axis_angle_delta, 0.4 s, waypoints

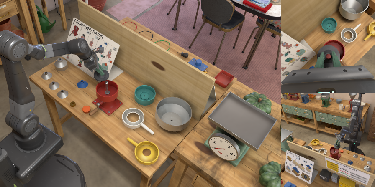R 529 -130 267, 34 -33 -88, -71 -70 -1, 24. Base. Camera -333 -876 1423, 56 31 -76, 55 -84 6

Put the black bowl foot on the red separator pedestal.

position: -0.2 -3.8 -0.4; rotation: -0.15 0.05 -0.99 4.4; gripper: 1.4
base: 0.0 0.0 0.0
